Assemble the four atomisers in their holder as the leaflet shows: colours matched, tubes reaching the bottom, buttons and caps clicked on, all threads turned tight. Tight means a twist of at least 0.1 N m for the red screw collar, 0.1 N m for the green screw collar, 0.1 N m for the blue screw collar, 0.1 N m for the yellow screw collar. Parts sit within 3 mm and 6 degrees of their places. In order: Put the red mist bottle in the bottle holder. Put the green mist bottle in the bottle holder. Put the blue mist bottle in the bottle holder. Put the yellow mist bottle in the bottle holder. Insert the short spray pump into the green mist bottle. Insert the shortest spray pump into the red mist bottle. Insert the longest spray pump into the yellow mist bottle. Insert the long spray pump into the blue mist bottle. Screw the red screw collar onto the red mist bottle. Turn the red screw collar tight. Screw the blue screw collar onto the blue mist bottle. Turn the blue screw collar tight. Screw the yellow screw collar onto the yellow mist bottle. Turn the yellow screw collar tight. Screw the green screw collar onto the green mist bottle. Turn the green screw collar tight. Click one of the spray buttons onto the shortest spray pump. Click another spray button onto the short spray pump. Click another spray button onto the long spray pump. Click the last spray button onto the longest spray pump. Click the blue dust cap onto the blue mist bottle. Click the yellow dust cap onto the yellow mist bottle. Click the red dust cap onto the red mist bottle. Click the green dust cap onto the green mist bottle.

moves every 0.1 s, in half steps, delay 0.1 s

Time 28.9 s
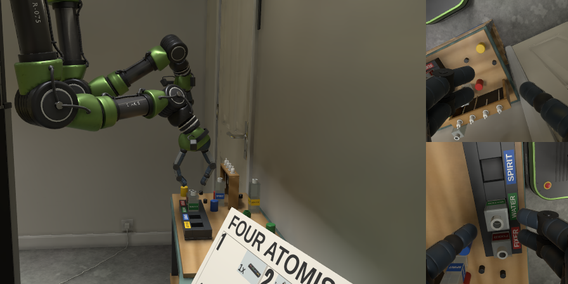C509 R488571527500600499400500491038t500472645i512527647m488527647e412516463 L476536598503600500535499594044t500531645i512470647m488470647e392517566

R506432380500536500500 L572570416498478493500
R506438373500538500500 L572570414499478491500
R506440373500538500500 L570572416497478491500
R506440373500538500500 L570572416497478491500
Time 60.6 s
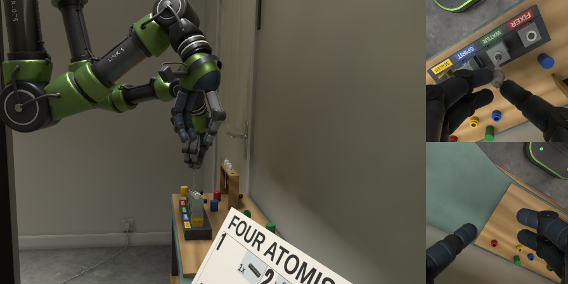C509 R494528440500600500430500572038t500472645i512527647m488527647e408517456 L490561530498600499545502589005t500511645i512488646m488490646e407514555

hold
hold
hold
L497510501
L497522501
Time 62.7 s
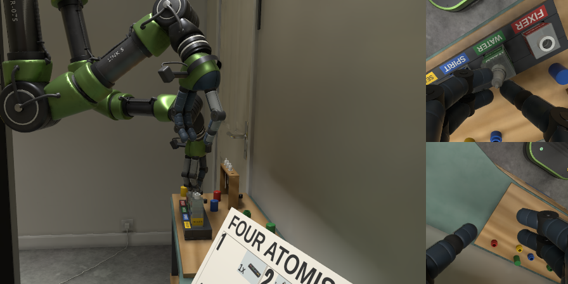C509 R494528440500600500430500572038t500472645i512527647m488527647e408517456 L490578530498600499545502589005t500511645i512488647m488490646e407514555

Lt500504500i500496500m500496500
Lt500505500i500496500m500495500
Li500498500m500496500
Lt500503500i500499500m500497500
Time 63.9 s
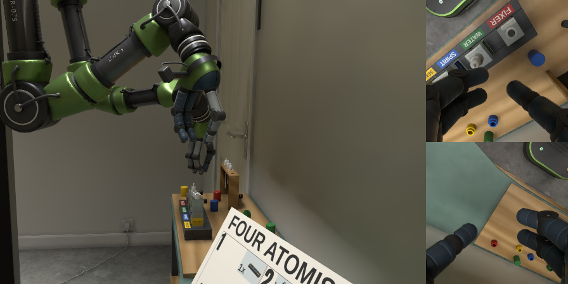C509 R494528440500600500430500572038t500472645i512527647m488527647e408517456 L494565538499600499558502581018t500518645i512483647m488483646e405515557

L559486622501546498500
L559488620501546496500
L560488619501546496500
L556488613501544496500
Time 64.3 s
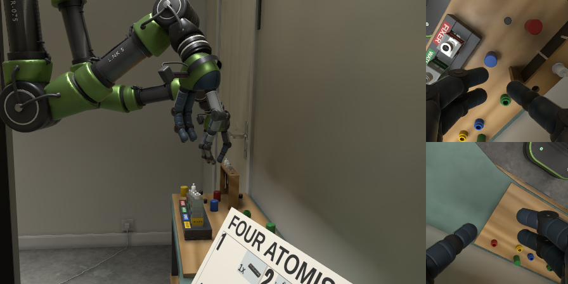C509 R494528440500600500430500572038t500472645i512527647m488527647e408517456 L505563559499600499578501562018t500518645i512483647m488483646e406515562

L550488603501540496500
L540490585501530496500
L529494564501522498500
L517494539501512498500
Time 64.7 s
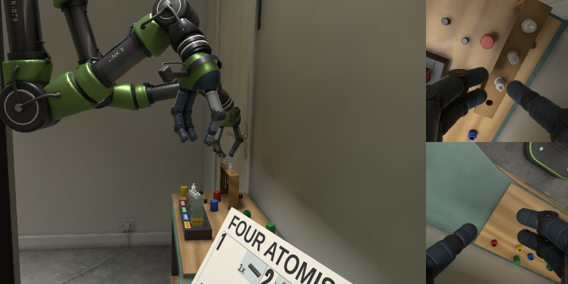C509 R494528440500600500430500572038t500472645i512527647m488527647e408517456 L513561576500600500590500544018t500518645i512483647m488483646e411514565

hold
hold
L498498499
hold
hold
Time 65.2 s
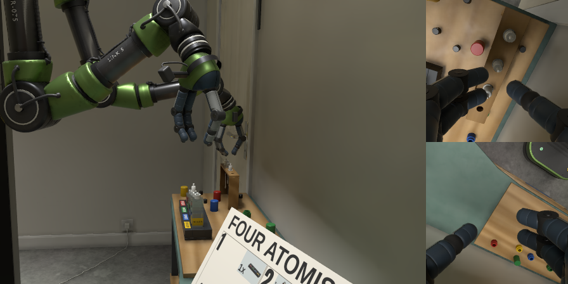C509 R494528440500600500430500572038t500472645i512527647m488527647e408517456 L515561580500600500592500540018t500518645i512483647m488483646e412514567

L499514497
L501528498
L499538497
L498542499
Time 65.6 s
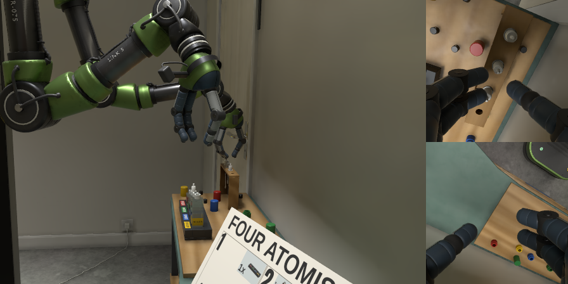C509 R494528440500600500430500572038t500472645i512527647m488527647e408517456 L515563579500600500592500540018t500518645i512483647m488483646e413514567

L498538499
L498532499
L498520499
hold
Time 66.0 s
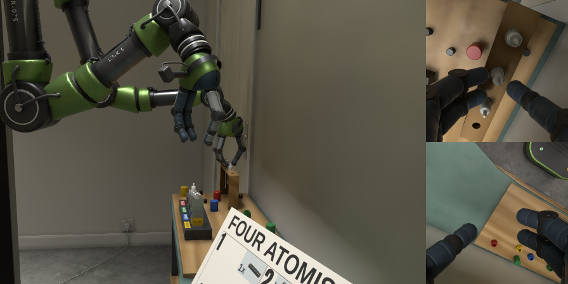C509 R494528440500600500430500572038t500472645i512527647m488527647e408517456 L515570579500600500592500540018t500518645i512483647m488483646e412514567

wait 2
L497498501
hold
Lt500495500i500505500m500504500
hold
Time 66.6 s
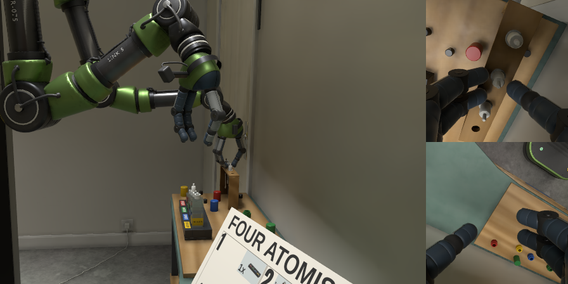C509 R494528440500600500430500572038t500472645i512527647m488527647e408517456 L515571579500600500592500540017t500518645i512483647m488483646e412514567

Lt500495500i500505500m500504500
Lt500498499i500502499m500501499
Lt500498499i500502499m500502500
Li500502499
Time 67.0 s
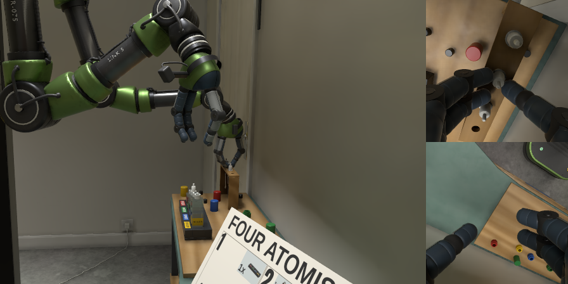C509 R494528440500600500430500572038t500472645i512527647m488527647e408517456 L515571579500600500592500540008t500513645i512488647m488487646e412514567

L498486499
L498464499
L496436499
L495410496
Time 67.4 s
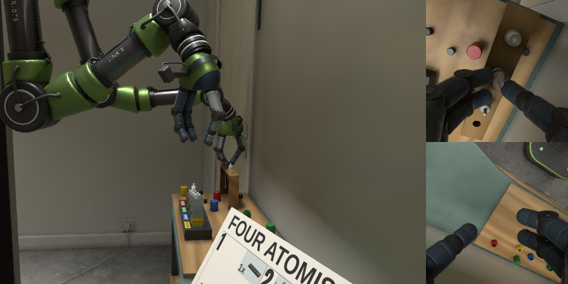C509 R494528440500600500430500572038t500472645i512527647m488527647e408517456 L515568579500600500592500540007t500513645i512488646m488489646e412514567

L480406479500492500500
L455422450500478500500
L431456421499466502500
L418488404499460502500
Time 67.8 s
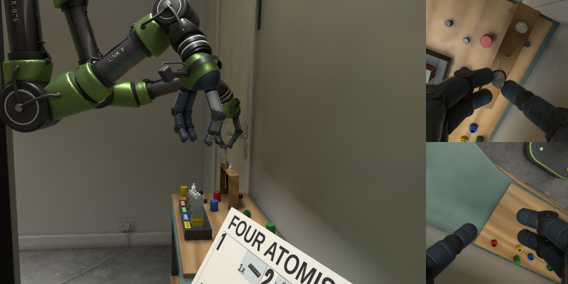C509 R494528440500600500430500572038t500472645i512527647m488527647e408517456 L511554574501600500588499547007t500513645i512488646m488489646e411514566

L413510398500458500500
L412520395500458500500
L417528401500460500500
L426536412499464502500
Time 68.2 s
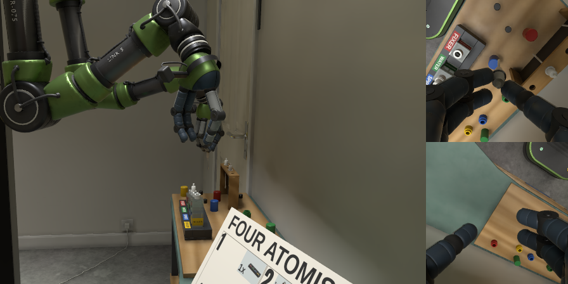C509 R494528440500600500430500572038t500472645i512527647m488527647e408517456 L496555556501600500574499567007t500513645i512488646m488489646e401516563

L442546433499468502500
L461552458499476502500
L480544479499484502500
L490528492
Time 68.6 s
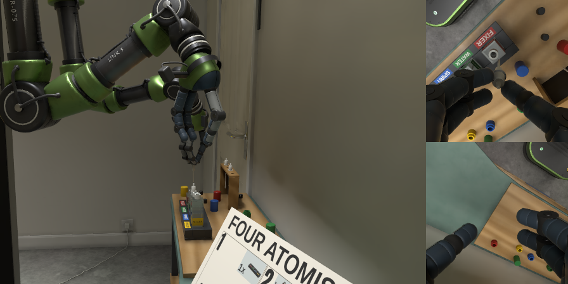C509 R494528440500600500430500572038t500472645i512527647m488527647e408517456 L487563545501600500561499579007t500513645i512488646m488489646e396516562

hold
hold
hold
L498502499497500501500
L501506498
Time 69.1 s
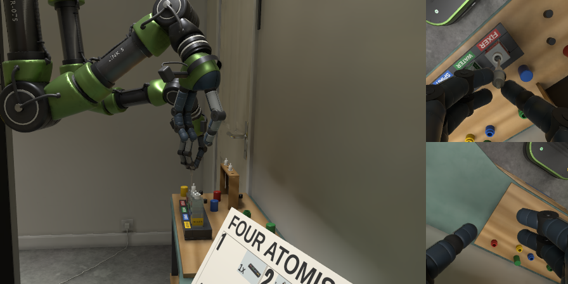C509 R494528440500600500430500572038t500472645i512527647m488527647e408517456 L487565545500600500559500580007t500513645i512488646m488489646e396516562

L501510498
L500512500499500502500
L498514499
L497516501
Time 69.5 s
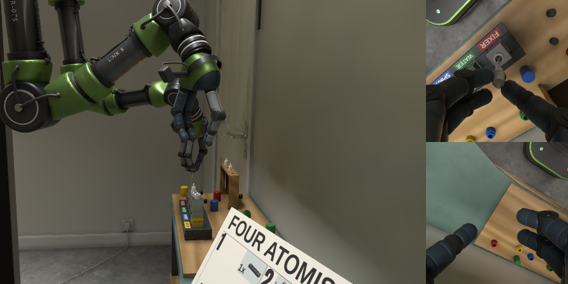C509 R494528440500600500430500572038t500472645i512527647m488527647e408517456 L487567544499600499559501581007t500513645i512488646m488489646e397516562

hold
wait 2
L498500499
hold
hold
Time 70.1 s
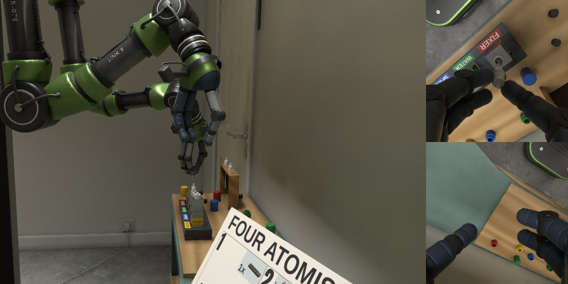C509 R494528440500600500430500572038t500472645i512527647m488527647e408517456 L487569544498600499559502581007t500513645i512488646m488489646e397516562

L497510501
L497524501
L497536501
L497540501
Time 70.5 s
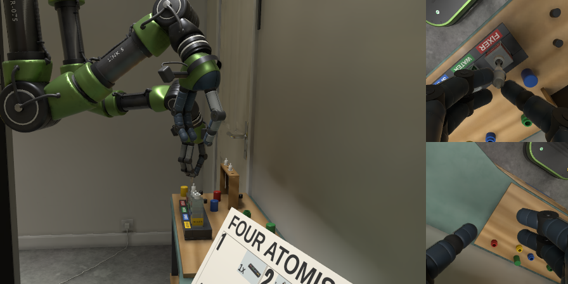C509 R494528440500600500430500572038t500472645i512527647m488527647e408517456 L487571544498600499559502580007t500513645i512488646m488489646e397516561

L498542499
L498538499
L498532499
L497524501
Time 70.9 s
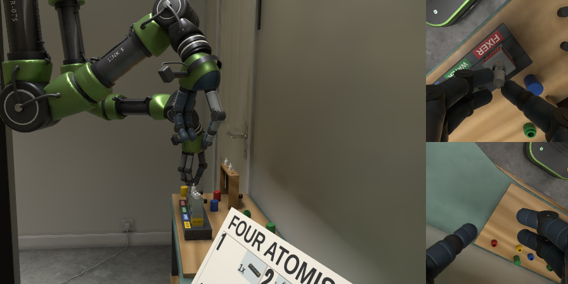C509 R494528440500600500430500572038t500472645i512527647m488527647e408517456 L487579544498600499559502581007t500513645i512488646m488489646e397516561

L497514501
hold
hold
hold
Lt500499500
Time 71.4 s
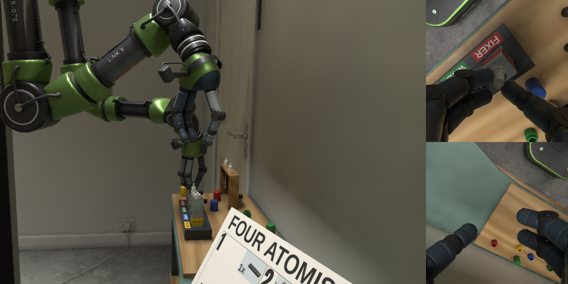C509 R494528440500600500430500572038t500472645i512527647m488527647e408517456 L487581544498600499559502581007t500513645i512488646m488489646e397516561

Li500501500
Lt500501500i500499500m500499500
Lt500503500i500498500m500497500
Lt500504500i500496500m500496500
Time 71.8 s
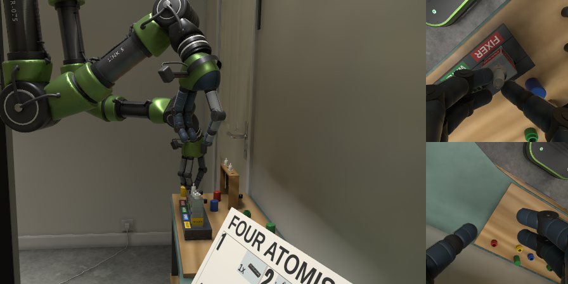C509 R494528440500600500430500572038t500472645i512527647m488527647e408517456 L487581544498600499559502581008t500513645i512488647m488488646e397516561

Li500496500m500496500
Lt500502500m500497500
Lt500502500
L498496499
L499478502m500499500
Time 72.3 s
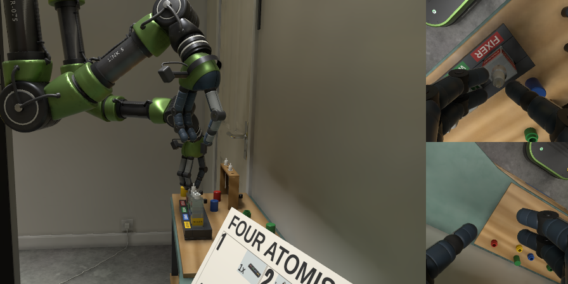C509 R494528440500600500430500572038t500472645i512527647m488527647e408517456 L487581544498600499559502581016t500517645i512484647m488484646e397516561

L501458503500502500500
L513436513500504500500
L527426526501508498500
L552434547501512498500
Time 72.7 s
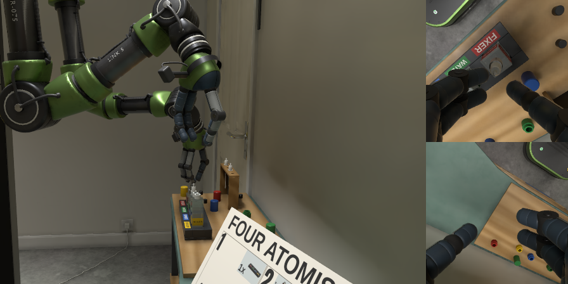C509 R494528440500600500430500572038t500472645i512527647m488527647e408517456 L488574545499600499561502580017t500518645i512483647m488483646e397516561

L574450564501514498500
L588464577501514498500
L593470581501514498500
L586474577501514498500
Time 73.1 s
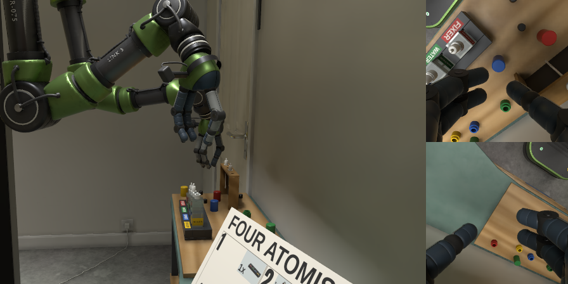C509 R494528440500600500430500572038t500472645i512527647m488527647e408517456 L501565556499600499567501574017t500518645i512483647m488483646e404515561

L577478567501514496500
L560482553
L545484542501506498500
L527488526501504498500
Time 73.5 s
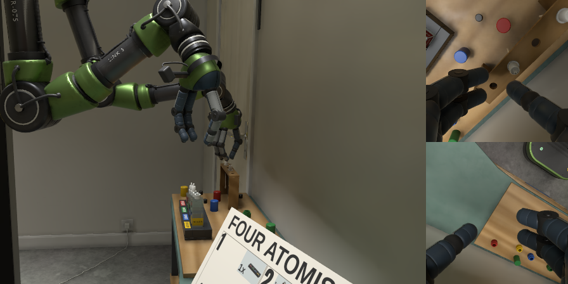C509 R494528440500600500430500572038t500472645i512527647m488527647e408517456 L513562566500600499572500570017t500518645i512483647m488483646e415513562

L513494513
hold
hold
hold
L496514501
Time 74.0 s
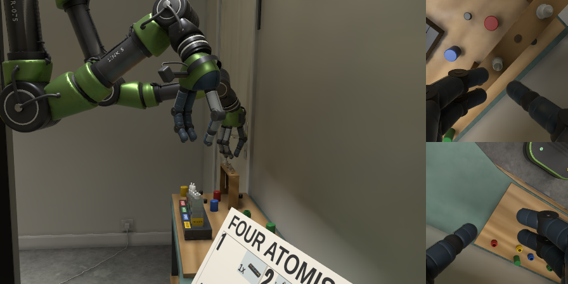C509 R494528440500600500430500572038t500472645i512527647m488527647e408517456 L517561570501600500573500568017t500518645i512483647m488483646e418512563

L496528501502498501500
L496540501
L498542499
L498538499
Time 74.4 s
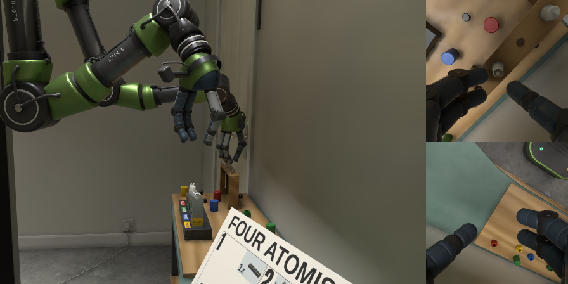C509 R494528440500600500430500572038t500472645i512527647m488527647e408517456 L517566570500600501572499569017t500518645i512483647m488483646e418512563

L497532501
L497518501
hold
hold
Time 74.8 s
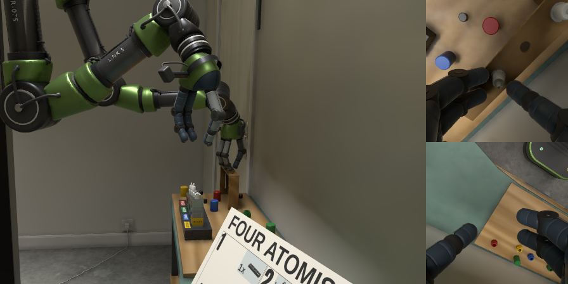C509 R494528440500600500430500572038t500472645i512527647m488527647e408517456 L517571570500600501572499569017t500518645i512483647m488483646e418512563

hold
Lt500496500i500505500m500505500
hold
Lt500496500i500505500
Lt500501500i500501500m500501500
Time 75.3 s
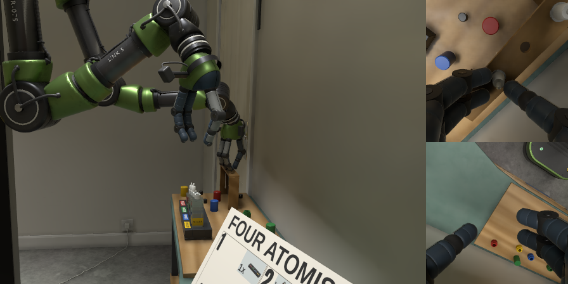C509 R494528440500600500430500572038t500472645i512527647m488527647e408517456 L517571570500600501572499569010t500515645i512487647m488487646e418512563

Lt500499500i500502500m500501500
Lt500498500m500501500
L498488499
L498468499i500501499m500501499
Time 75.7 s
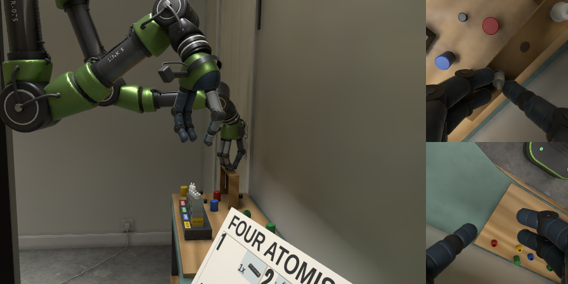C509 R494528440500600500430500572038t500472645i512527647m488527647e408517456 L517571570500600501572499569008t500514645i512489647m488488646e418512563

L498442499i500502499m500502500
L497420501
L497400497
L494386492
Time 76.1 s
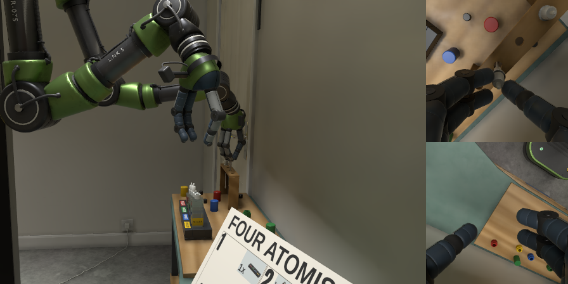C509 R494528440500600500430500572038t500472645i512527647m488527647e408517456 L517563570501600501572499569007t500513645i512489647m488489646e418512563

L488388473499508502500t500498499
L479404447499522502500
L469434420499536502500
L462466403500542500500t500499500
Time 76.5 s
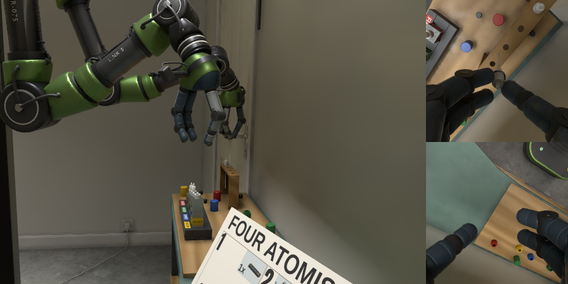C509 R494528440500600500430500572038t500472645i512527647m488527647e408517456 L515543564500600500577499564006t500513645i512489647m488490646e419512562

L459490394500544500500
L456502389499546502500
L456506389499546502500
L456508389497544501500
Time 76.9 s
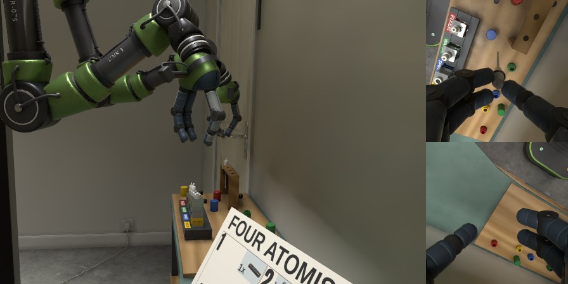C509 R494528440500600500430500572038t500472645i512527647m488527647e408517456 L508541545500600501591499541006t500513645i512489647m488490646e414513559

L458508390498544499500
L457508387498544499500
L456508389500544500500
L456506389498544499500
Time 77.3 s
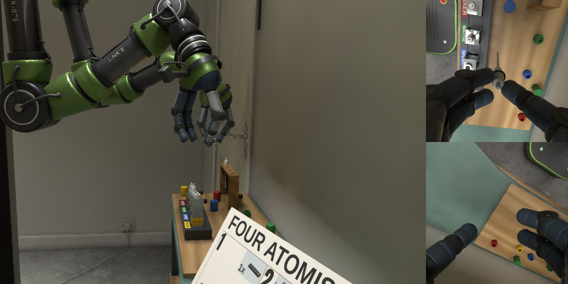C509 R494528440500600500430500572038t500472645i512527647m488527647e408517456 L501542526500600501599500515006t500513645i512489647m488490646e409514556

L459506394497544501500
L462506399497542501500
L465504413500534500500
L471504429500526500500
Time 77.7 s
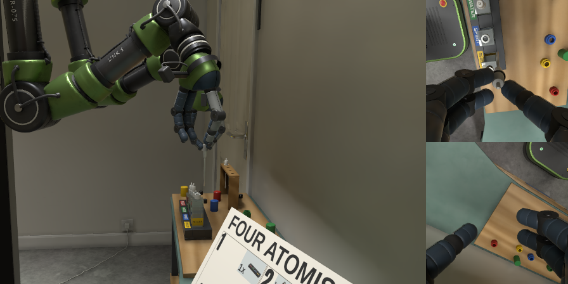C509 R494528440500600500430500572038t500472645i512527647m488527647e408517456 L495544507500600501599500490006t500513645i512489647m488490646e408514553

L480502451498516499500
hold
L494500492
hold
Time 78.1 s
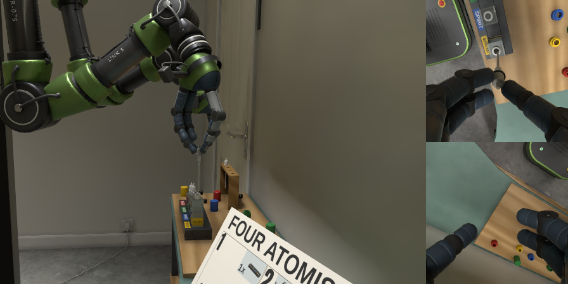C509 R494528440500600500430500572038t500472645i512527647m488527647e408517456 L492544499500600501598500480006t500513645i512489647m488490646e407514551

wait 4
L497498503
hold
hold
hold
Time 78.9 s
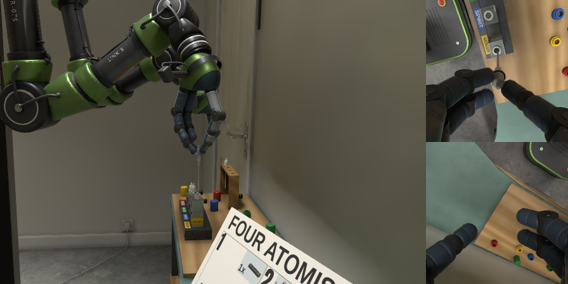C509 R494528440500600500430500572038t500472645i512527647m488527647e408517456 L492544499500600500598500481006t500513645i512489647m488490646e407514551

L495502503
L495506503502500501500
L495510503
L497512501
L497514501
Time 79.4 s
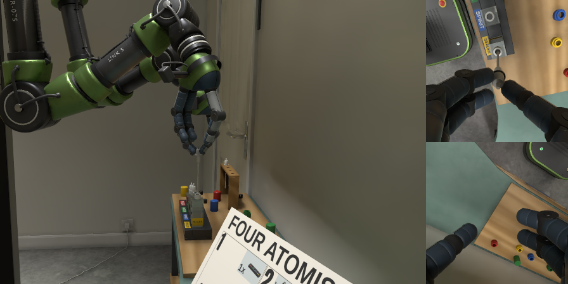C509 R494528440500600500430500572038t500472645i512527647m488527647e408517456 L492545500500600501598500480006t500513645i512489647m488490646e407514551

L497514501
L497510501
hold
hold
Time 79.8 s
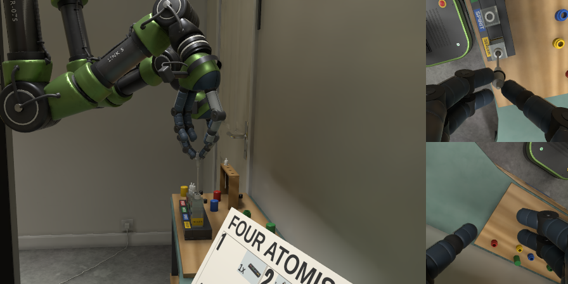C509 R494528440500600500430500572038t500472645i512527647m488527647e408517456 L492548499500600501598500481006t500513645i512489647m488490646e407514551

hold
L497482501
L497470501
L499470502
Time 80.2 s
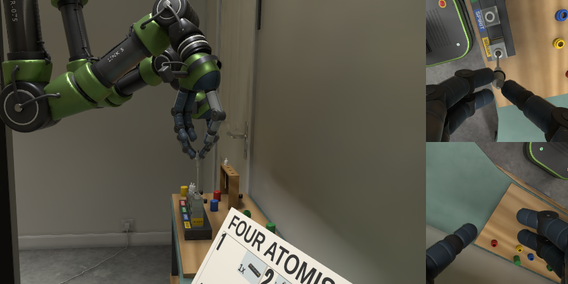C509 R494528440500600500430500572038t500472645i512527647m488527647e408517456 L492547499500600501598500481006t500513645i512489647m488490646e407514551

hold
hold
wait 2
L497502501
L496504501
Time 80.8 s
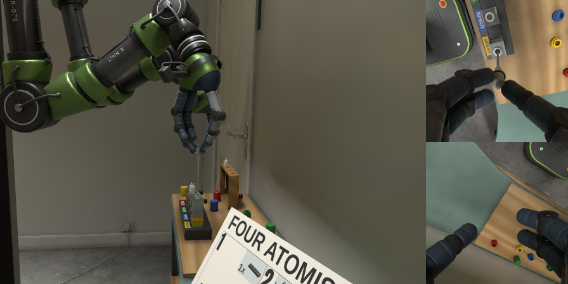C509 R494528440500600500430500572038t500472645i512527647m488527647e408517456 L492544500500600501598500481006t500513645i512489647m488490646e407514551

L496506501
hold
L497502501
hold
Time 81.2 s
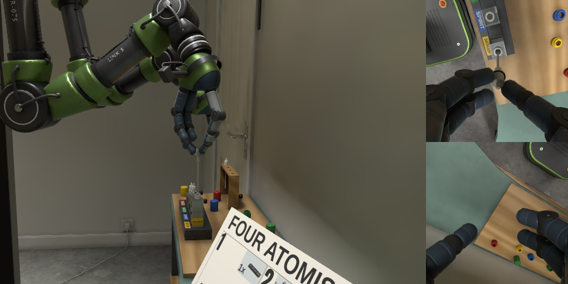C509 R494528440500600500430500572038t500472645i512527647m488527647e408517456 L492545499500600501598500480006t500513645i512489647m488490646e407514551

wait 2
L499502502
L499506502498500499500
L499508502
L497510501
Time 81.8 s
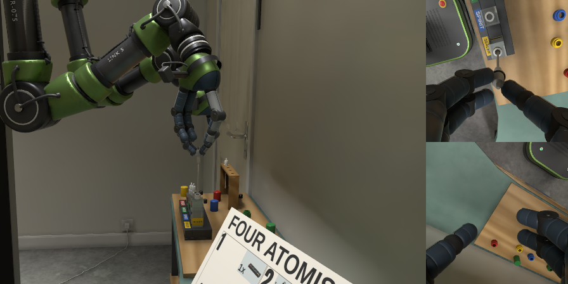C509 R494528440500600500430500572038t500472645i512527647m488527647e408517456 L492545499500600501598500481006t500513645i512489647m488490646e407514551

L497510501
L497510501
L497508501
hold
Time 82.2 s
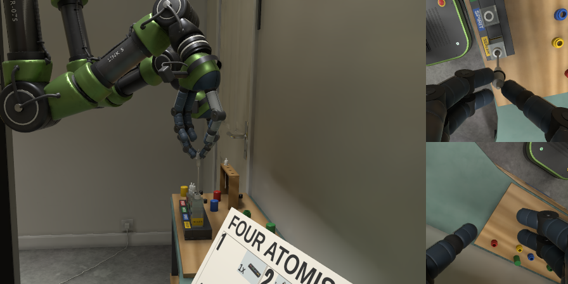C509 R494528440500600500430500572038t500472645i512527647m488527647e408517456 L492547499500600500598500481006t500513645i512489647m488490646e407514551

hold
L497498501
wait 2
L497510501
L497524501
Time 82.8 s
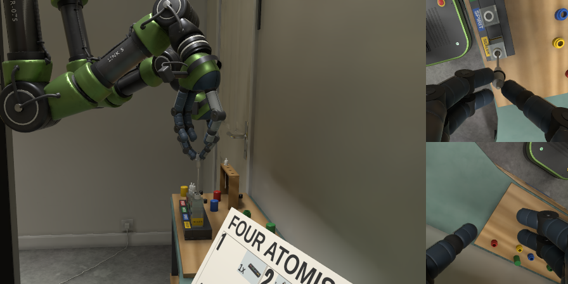C509 R494528440500600500430500572038t500472645i512527647m488527647e408517456 L492548500500600500598500481006t500513645i512489647m488490646e406514552

L497538501
L497544501
L497552501
L497558501
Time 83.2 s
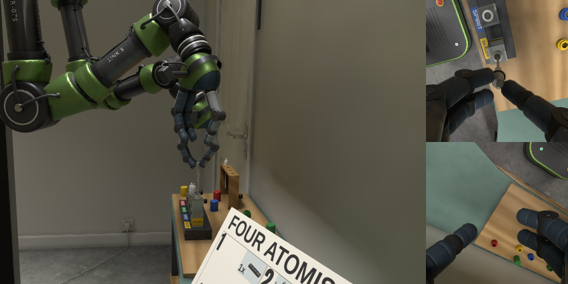C509 R494528440500600500430500572038t500472645i512527647m488527647e408517456 L492554499500600500598500480006t500513645i512489647m488490646e406514552

L497558501
L497554501
L497548501
L497540501
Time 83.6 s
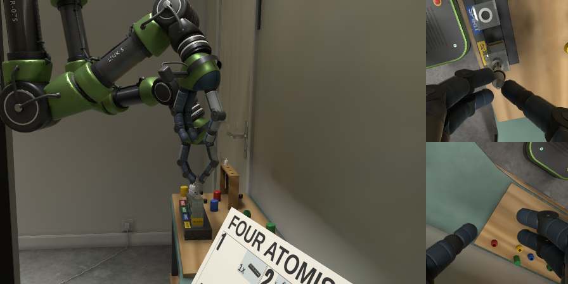C509 R494528440500600500430500572038t500472645i512527647m488527647e408517456 L492565499500600500598500481006t500513645i512489647m488490646e405515553

L497532501
L497524501
hold
L497506501
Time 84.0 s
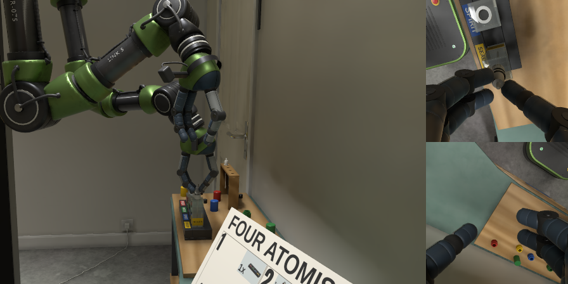C509 R494528440500600500430500572038t500472645i512527647m488527647e408517456 L492570499500600500598500480006t500513645i512489647m488490646e404515553

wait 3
Li500501500
Lt500499500i500501500
Lt500502500i500498500m500498500
Lt500503500i500497500m500497500
